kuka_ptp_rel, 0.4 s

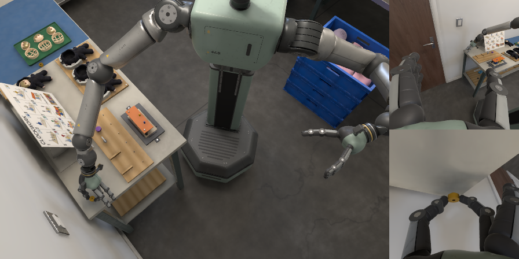R joints 50 50 -69 56 -34 -10 -8, 691 -479 845, 53 2 -85, 0 100 2, 19, tips 0 -20 145, 23 93 136, 0 16 146, -23 94 136. L joints -30 59 57 121 -62 39 145, 438 344 1271, 52 -82 -25, -86 -51 -10, 126, tips 0 76 145, 23 -74 147, 0 -74 147, -23 -74 147. Torso joints 857. Base. Camera 856 53 2175, -41 -11 -91, -24 97 -1

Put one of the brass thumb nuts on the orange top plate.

R: PTP_REL {A1 -0.47, A2 11.80, A3 1.46, A4 24.99, A5 -5.43, A6 -8.98, A7 11.64}
R: GRIP(3.9)
R: SET_index({index_x 0.0, index_y -8.4, index_z 4.5})
R: SET_middle({middle_x 0.0, middle_y -1.2, middle_z -0.7})
R: SET_ring({ring_x 0.0, ring_y -8.4, ring_z 4.5})
L: PTP_REL {A1 -0.01, A2 0.03, A3 -0.08, A4 -0.06, A5 0.04, A6 -0.01, A7 -0.05}
